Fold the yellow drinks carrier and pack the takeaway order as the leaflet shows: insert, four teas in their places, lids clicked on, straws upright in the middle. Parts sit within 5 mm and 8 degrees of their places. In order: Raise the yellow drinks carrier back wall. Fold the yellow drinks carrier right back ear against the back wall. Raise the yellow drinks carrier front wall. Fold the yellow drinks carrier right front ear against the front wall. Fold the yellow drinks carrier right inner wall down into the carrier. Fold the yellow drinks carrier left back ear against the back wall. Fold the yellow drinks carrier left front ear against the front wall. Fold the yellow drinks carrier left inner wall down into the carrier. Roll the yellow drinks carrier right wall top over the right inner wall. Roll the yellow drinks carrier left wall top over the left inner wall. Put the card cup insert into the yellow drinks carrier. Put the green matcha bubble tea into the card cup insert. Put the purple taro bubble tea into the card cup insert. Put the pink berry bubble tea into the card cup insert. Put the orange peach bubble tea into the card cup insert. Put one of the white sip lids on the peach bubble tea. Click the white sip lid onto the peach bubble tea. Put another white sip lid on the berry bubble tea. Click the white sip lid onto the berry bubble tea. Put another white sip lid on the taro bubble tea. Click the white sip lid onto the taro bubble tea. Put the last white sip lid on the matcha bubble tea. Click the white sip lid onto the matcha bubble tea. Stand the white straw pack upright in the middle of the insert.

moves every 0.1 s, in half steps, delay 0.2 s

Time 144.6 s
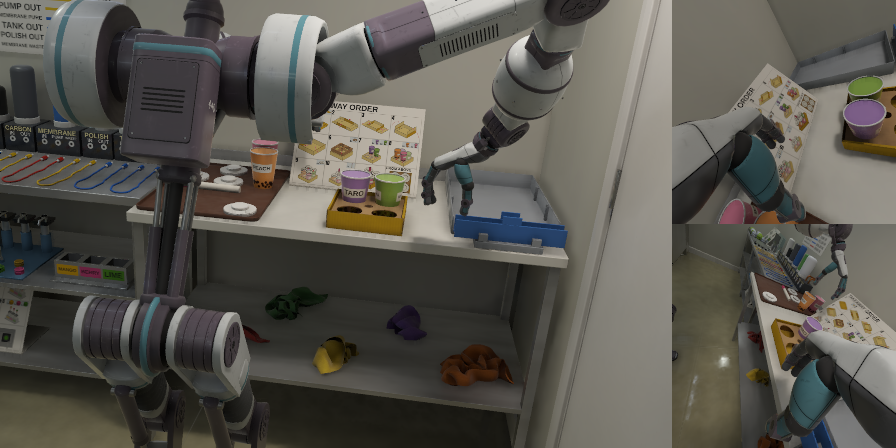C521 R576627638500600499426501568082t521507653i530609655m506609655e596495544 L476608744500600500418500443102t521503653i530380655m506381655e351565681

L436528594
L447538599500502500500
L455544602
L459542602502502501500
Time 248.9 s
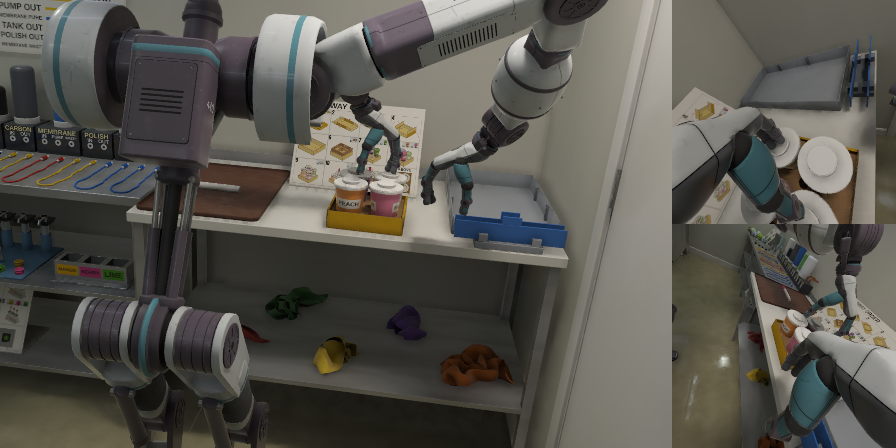C521 R576626638501600499426501568082t521507653i530609655m506609655e596495544 L536623694490599492422487439098t521502653i530383654m506383654e405571682

L436476519497526501500t500489500i499512500m500512500
L417486526497534498500t500489500i500511500m500511500
L407498531496540500500t500490500i500511500m500510500e409506506
L409500532497540498500t500490500i500511500m500511500e411506503
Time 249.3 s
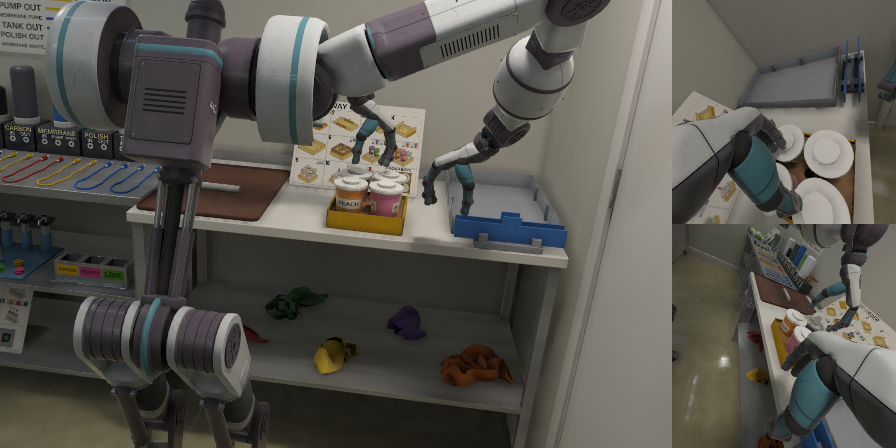C521 R577627639500600499426501568082t521507653i530609655m506609655e596495544 L532617696486599491418483446082t521494653i530391654m506391655e400567684

L410502531497540498500t500490500i500511500m500511500e414508498
L409504528497542498500t500491500i500505500m500505500e421514495
L408504529497542498500t500502500i500501500m500501500e426514494
L408506529495540497500t501492499i500507499m500504499e432516492
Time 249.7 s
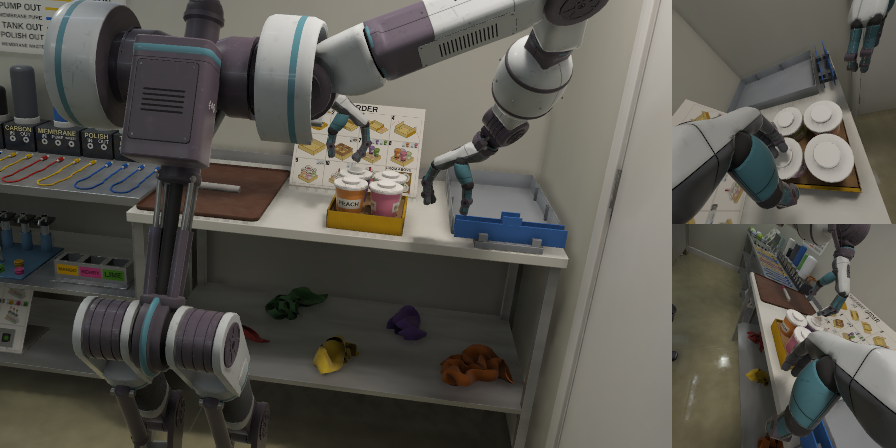C521 R576626639500600500426501568082t521507653i530609655m506609655e596495544 L511616703486599494405485473053t521480653i530407654m506407655e381569685

L407510531494540498500t500501500i500501500m500502500e438516489
L409514532496540500500t500496500i500501500e444516488
L410520531497542498500t500490498i500506499m500504499e451516488
L411524529497542498500t500499500i500500501m499500500
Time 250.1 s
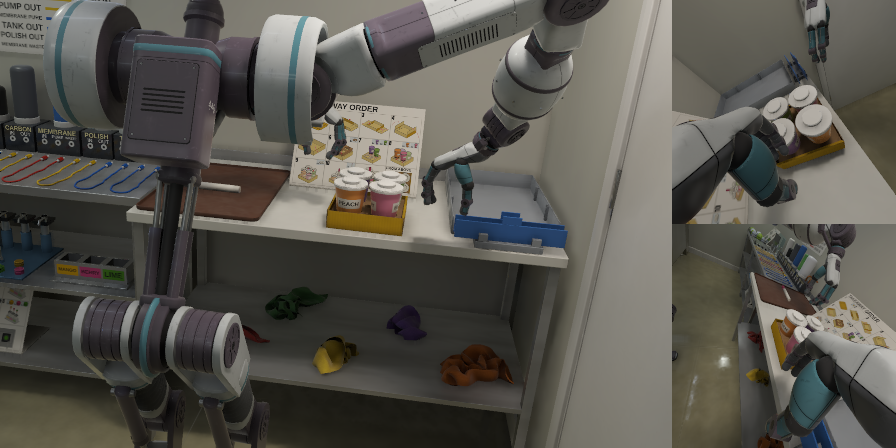C521 R576626639500600500426501568082t521507653i530609655m506609655e596495544 L493617709487599496401487502042t522474653i530413654m506411654e366572683

L411524529497540498500t500496500i500502500m500501500
L411528529497540501500t500504501i500496501m500498501
L411526529497542501500m500499500
L411526529496542500500e475504491
